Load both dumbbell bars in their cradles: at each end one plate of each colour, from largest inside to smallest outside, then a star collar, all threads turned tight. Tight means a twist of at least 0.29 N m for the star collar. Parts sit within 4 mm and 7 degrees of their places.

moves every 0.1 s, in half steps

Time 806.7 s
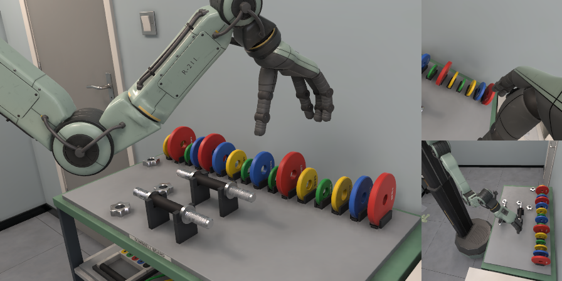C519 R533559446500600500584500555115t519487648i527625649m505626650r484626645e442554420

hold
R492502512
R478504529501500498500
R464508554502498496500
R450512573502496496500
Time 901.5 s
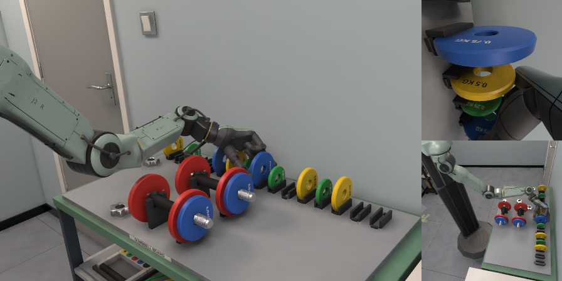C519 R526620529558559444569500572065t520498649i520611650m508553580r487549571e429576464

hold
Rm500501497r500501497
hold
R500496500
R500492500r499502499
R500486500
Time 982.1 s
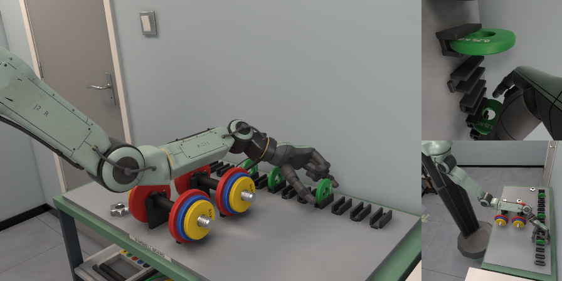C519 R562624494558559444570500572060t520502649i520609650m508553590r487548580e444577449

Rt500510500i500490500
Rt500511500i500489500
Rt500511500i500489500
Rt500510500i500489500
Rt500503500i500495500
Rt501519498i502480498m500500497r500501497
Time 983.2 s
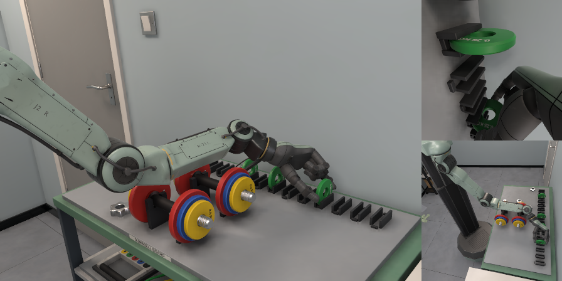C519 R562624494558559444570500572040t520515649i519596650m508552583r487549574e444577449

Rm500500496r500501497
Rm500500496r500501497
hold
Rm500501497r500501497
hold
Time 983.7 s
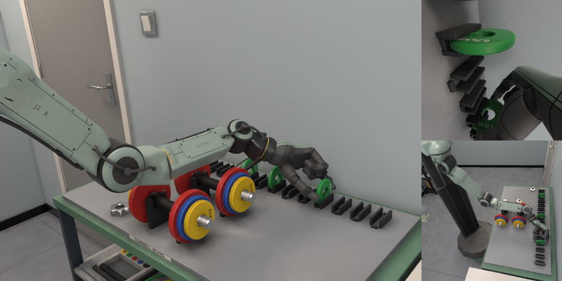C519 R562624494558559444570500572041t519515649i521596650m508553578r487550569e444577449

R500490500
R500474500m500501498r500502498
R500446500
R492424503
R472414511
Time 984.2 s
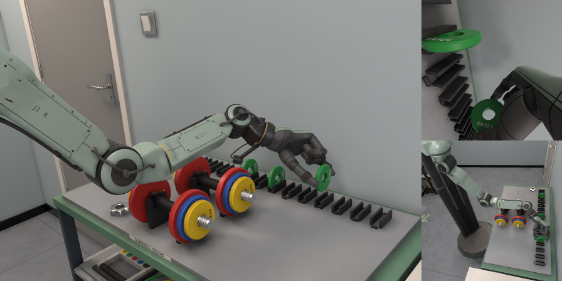C519 R561611495558559444569500572041t519515649i521596650m508554575r487552567e443578448

R450414520
R435418523t505543490
R428426527
R420436529
R415446531
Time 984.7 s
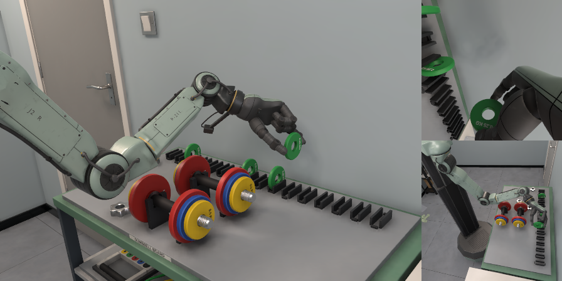C519 R541591502558559444569500572041t521515649i521596650m508554575r487552567e435581450

R408464532
R403476536
R401488537
R399496536
R399500536
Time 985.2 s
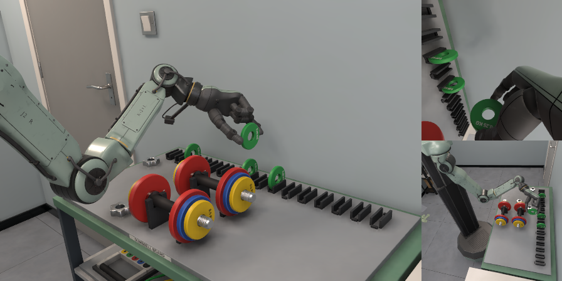C519 R515587511558559444569500572041t521515649i521596650m508554575r487552567e423585453

R399500536
R399498536
R399500536
R401500537
R401500537
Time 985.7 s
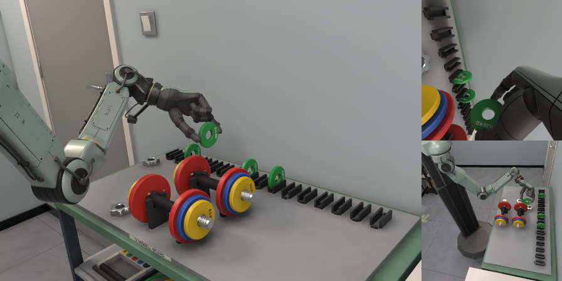C519 R490587520558559444569500572041t521515649i521596650m508554575r487552567e412586455

R399502536
R399506536500500500500
R407526534
R420550529
R445574520
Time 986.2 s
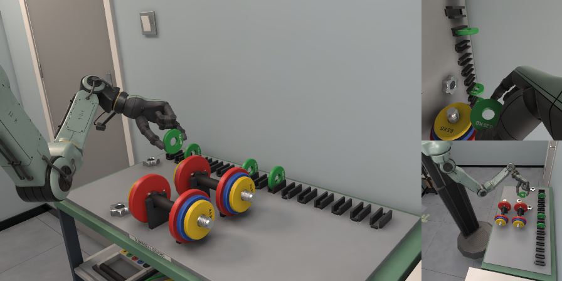C519 R462595530558559444569500572041t521515649i521596650m508554575r487552567e401586458

R470588510
R494584499
R509566491
R515548483
R515532483
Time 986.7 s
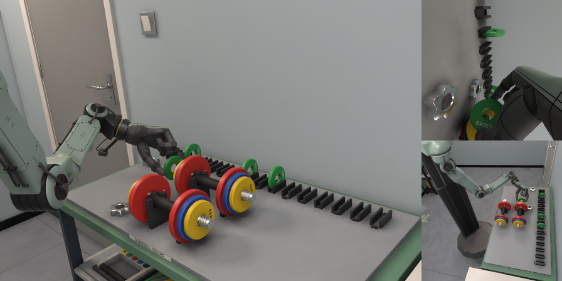C519 R462613528558559444570500572041t521515649i521596650m508554575r487552567e400589453

R510518489
hold
R500498500
hold
hold
R505496494
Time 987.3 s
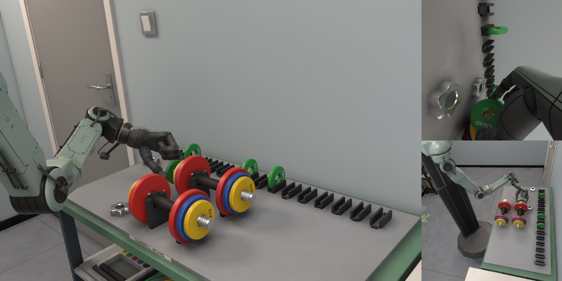C519 R464615527558559444569500572041t521515649i521596650m508554575r487552567e400590451

R513494488
R517496484
R519498480
R520498479
R520498479
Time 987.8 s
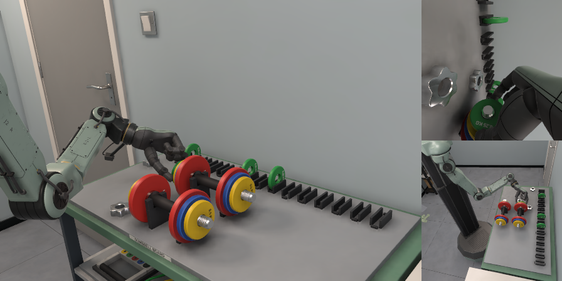C519 R469615522558559444569500572041t521515649i521596650m508554575r487552567e402591447

R513498488
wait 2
R505500494t501525497i501475496
Rt500502500i500498500
Rt500499500i500501500
hold
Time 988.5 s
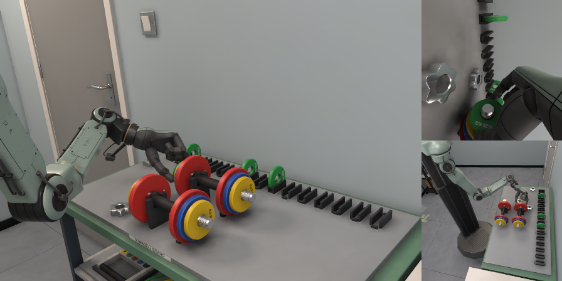C519 R469615522559559445569500573044t522513649i522596650m508554575r487552567e402592446

R502500496t499500500i500501500
Rt499500500
Rt499496499i500504500
Rt498492499i499509500m500499506r500498505
Rt497489499i498514499m500497509r500496508
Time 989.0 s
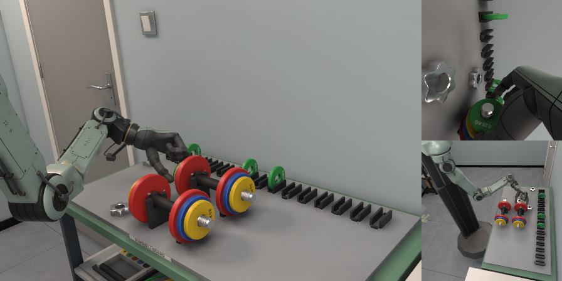C519 R470615521558559444569500572053t522507648i521605650m508553579r487551570e402592446

Rt497492500i497514499m500499510r500497509
Rt498498500i498506499m500500507r500499507
Ri499498500m500501505r500500505
R496494503t500503500i500495500
R491482509i500496501m500500502
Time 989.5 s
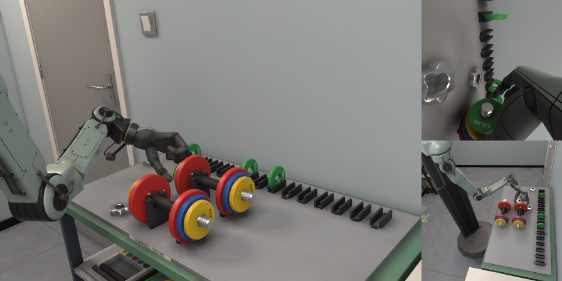C519 R469614521558559444569500572059t519503648i519610649m508553589r487548579e402592446

R490462520
R495440531
R517436542503500499500
R552450553504500500500
R579468556506500501500
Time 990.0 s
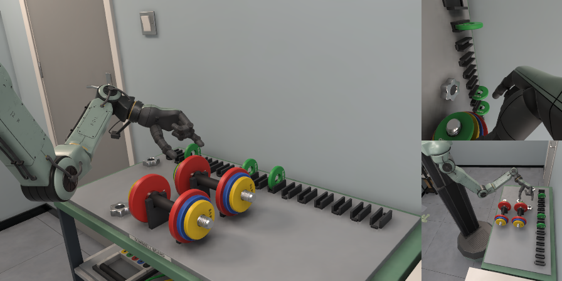C519 R476600533558560445569498572058t519504648i519609650m508552589r487548579e405586457

R596482546506500501500
R601496531507500499500
R605510515507498499500
R602524502509498500500
R601532495509498500500
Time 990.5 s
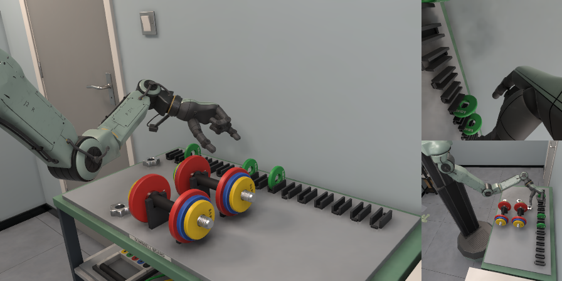C519 R503602539558564449570494571058t519504648i519609650m508552589r487549579e417579466

R589542491
R568552494504498500500
R542560497504498500500
R521564497
R508562497
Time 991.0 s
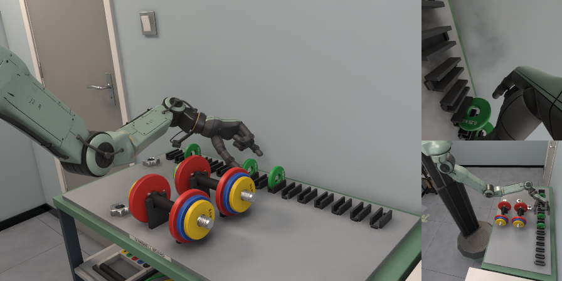C519 R517617538558565450570493571058t519504648i519609650m508552589r487549579e425576466

R501554498
R501538498
R500518500
hold
hold
hold
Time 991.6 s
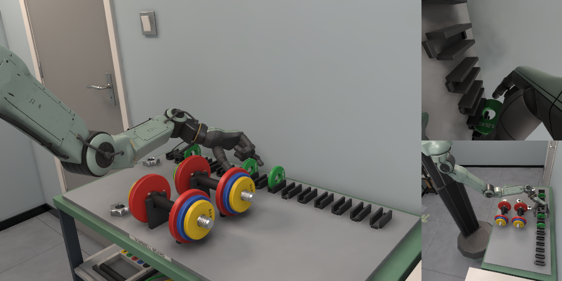C519 R517624538558565451569492572058t519504648i519609650m508552589r487549579e425576466

Rt500505501i500499500
Rt500508501i500495500
Rt500511500i500492499
Rt500510500i500490500
Rt500509500i500490500
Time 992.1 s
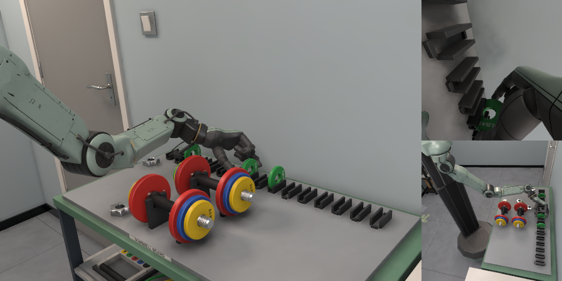C519 R517624538558565451569492572043t519514649i519600650m508552589r487549579e425576466

Rt500496500i500495500
Rt501511499i502487499m500500499r500500499
Rt502528495i504472496m500500496r500500496
Rt503544490i505460491
Rm500500496r500500496
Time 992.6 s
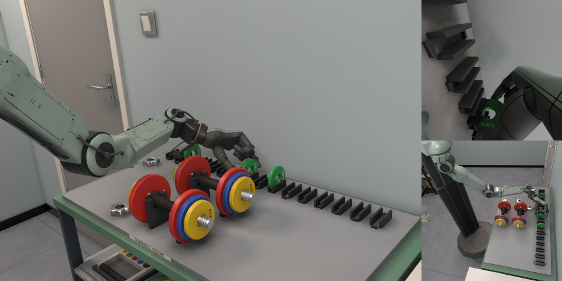C519 R517624538558565451569492572040t519515649i519597650m508552586r487549576e425576466

Rt503544489i505457489m500500496r500500497
Rm500500496r500500497
Rm500500496r500501497
hold
Rm500500496r500501497
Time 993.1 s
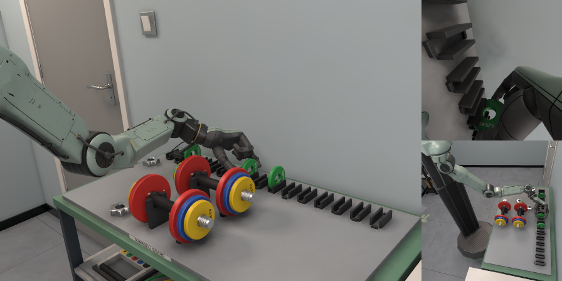C519 R517624538558565451569493572040t519516649i519597650m508553580r487550571e425576466

hold
Rm500501497r500501497
R500492500
R500480500
R497460501501500498500m500501499r500501499
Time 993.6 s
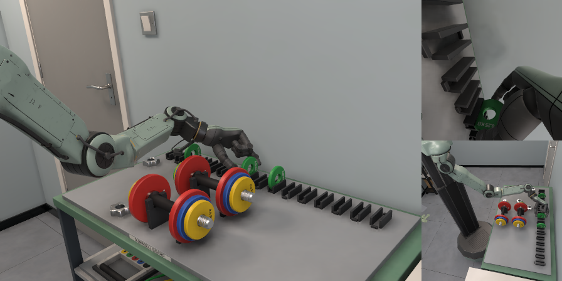C519 R517622538558565451569493572041t519516649i519597650m508554577r487551568e425576466

R490434502
R468430511
R431454521
R404478530
R395486535
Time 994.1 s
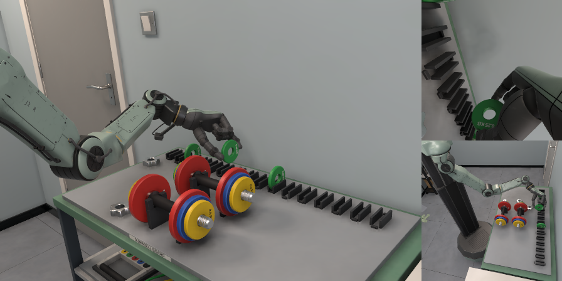C519 R501609543559565452569492572041t519516649i519597650m508554576r487551567e419578466

R394486532
R395488526
R395490512
R394492492
R400498468
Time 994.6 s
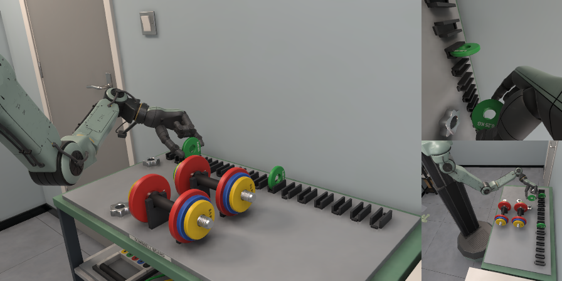C519 R472606545559565452569491572041t519516649i519597650m508554576r487551567e406581466

R410502443
R421504426
R427504418
R430506416
R431508414
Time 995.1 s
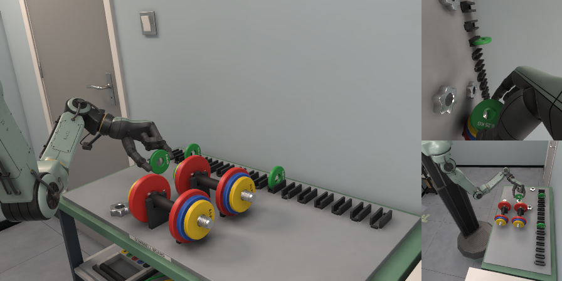C519 R451608525559565452568491572041t519516649i519597650m508554576r487551567e397592447

R431508414
R431506414
R441510421
R460518433
R481526448
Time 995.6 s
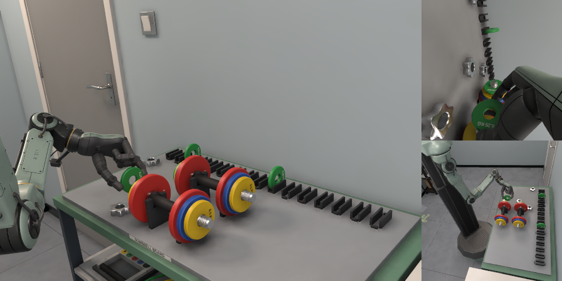C519 R436610505559565452569491572041t519516649i519597650m508554576r487551567e393597427

R502530465
R513526479
hold
hold
hold
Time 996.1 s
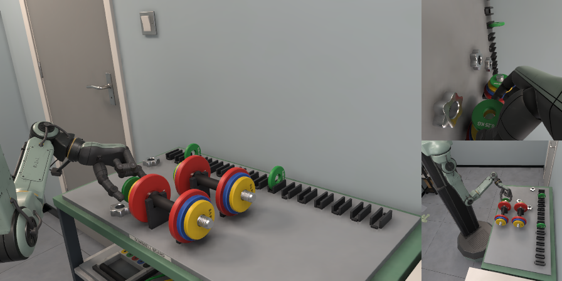C519 R437615500558565451569492572041t519516649i519597650m508554576r487551567e394598421

hold
R506500492
R513500487
R518500482
R521500481
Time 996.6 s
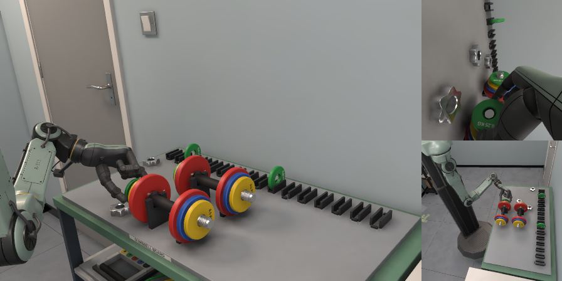C519 R441616497558565451569492572041t519516649i519597650m508554576r487551567e394598419

R522500479
R519498480
R513500488
R506500492
R505500494
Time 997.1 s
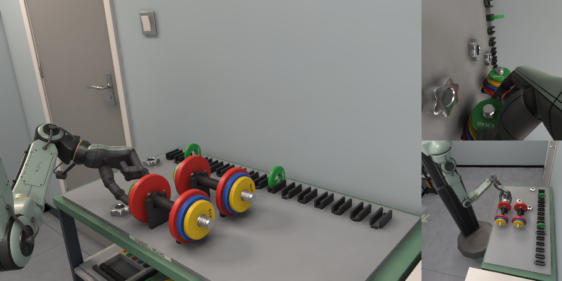C519 R443615495559565452568492573041t520515649i520597650m508554576r487551567e395599415

hold
Rt501534493i504467494
Rt500512499i501489499
Rt500499500i499500500
Ri499501500
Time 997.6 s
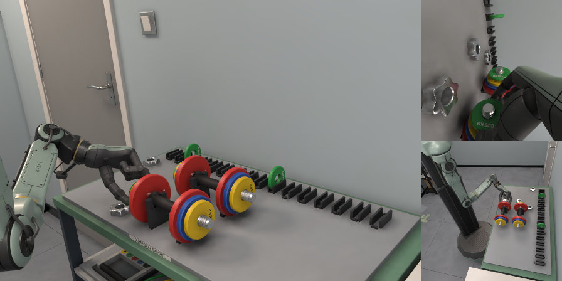C519 R443615494559565452569492572044t521514649i520599650m508554576r487551567e395599415

R504502496t499500500
Rt499500500i500501500
Rt499498500i500503500
Rt498493500i499507500m500499504r500499503
Rt498489499i499511500m500498508r500497507
Rt497487499i499514499m500498509r500497508
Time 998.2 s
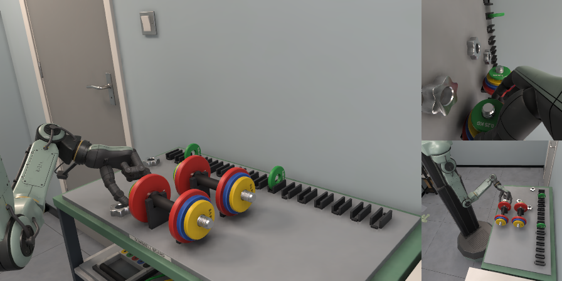C519 R444615494558565451569492572054t520507649i520606650m508553580r487550571e395599415

Rt498491499m500499508r500498507
Rt500499500i500501500m500500506r500500505
R499498502t501503501i500496501r500500504
R494488508t501504501i500494501
R488474514
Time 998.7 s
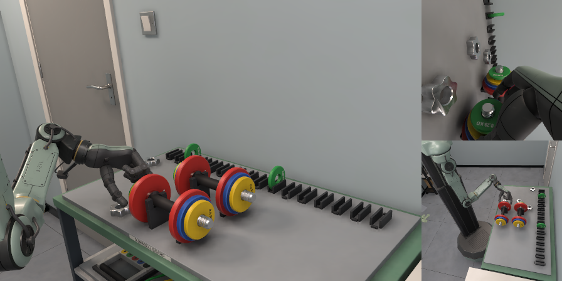C519 R443615494558565451569492572060t519502649i519610650m508552589r487548579e395599416

R487456527503500504500
R492444543507500508500t500501500
R514460565512500515500m500500501
R534484584520500523500
R544496591522498527500
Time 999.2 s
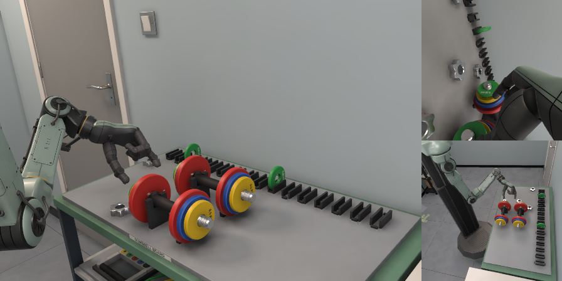C519 R445605509550576458570493571057t519504649i519608650m508552590r487548580e396596431

R544498591524498528500
R544496591524498528500
R544496591525498526500
R544498591527498527500
R544500591527498527500
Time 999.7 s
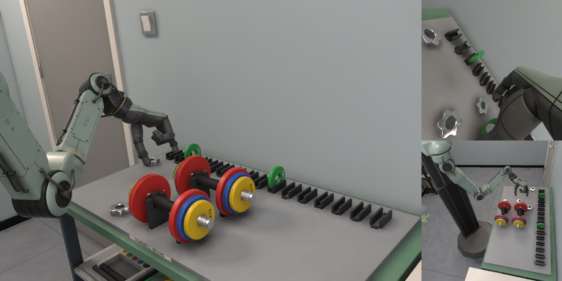C519 R455605536528593477571496571057t519504649i519608650m508552590r487548580e404590450

R544500590527498527500
R544500590526498529500
R544502591526498529500
R545502592527498527500
R544506590527498527500
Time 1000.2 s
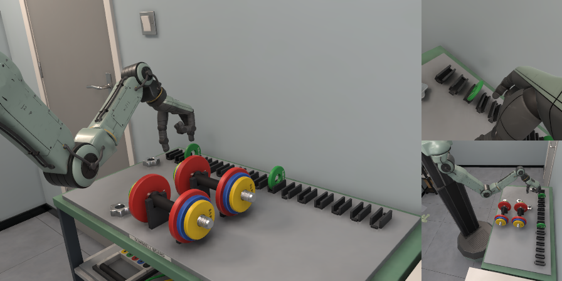C519 R466605562503600498570500571057t519504649i519608650m508552590r487548580e417580464

R542512586525498526500
R533528568521500520500
R523544547515500514500
R512556526512500508500
R504560511
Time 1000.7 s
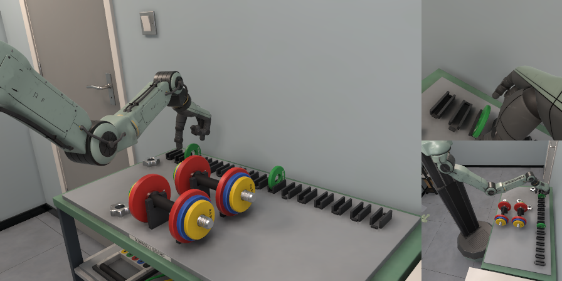C519 R474614580485598513569501572057t519504649i519608650m508552590r487548580e426572471

R500556500
R500544500502500501500
R500526500
hold
hold
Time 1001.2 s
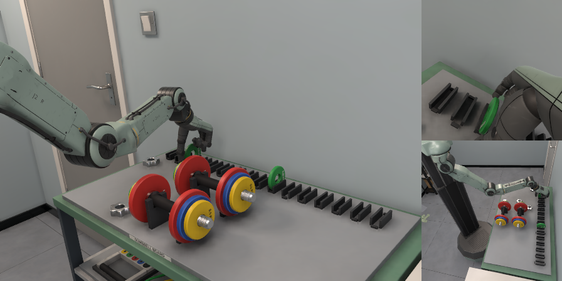C519 R474623580485598514569500572057t519504649i519608650m508552590r487548580e426573470

hold
Rt500502500i500498500
Rt500505500i500495500
Rt500509500i500491500
Rt500510500i500490500
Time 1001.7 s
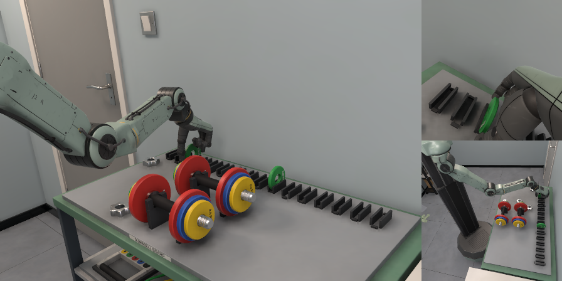C519 R474623580485598514569500572047t519510649i519601650m508552590r487548580e426573470

Rt500510500i500490500
Rt500509500i500495500
Rt500505500i501493500m500500499
Rt502521497i503477497m500500497r500501497
Rt503536493i505462492m500499496r500500496
Rt503540491i505459490m500500496
Rt503543489i506456488m500500496r500500497
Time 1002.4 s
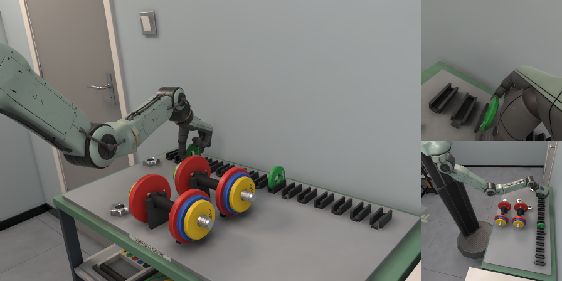C519 R474623580485598514569500572040t520515649i519597650m508552587r487549576e426573470

Rm500500496r500500497
Rm500500496r500500497
Rm500500496r500501497
Rm500500496r500501497
hold
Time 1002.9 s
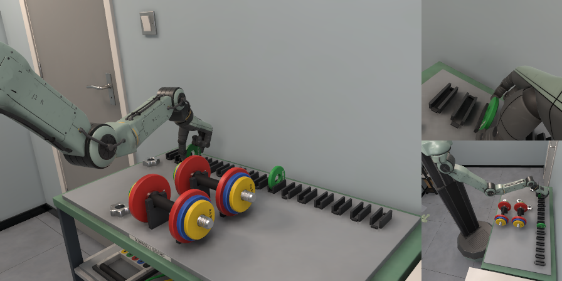C519 R474623580485598514569500572040t520516649i520597650m508552580r487549572e426573470

Rm500501497r500501497
R500492500
R500482500
R501458498m500501499r500502498
R502432496
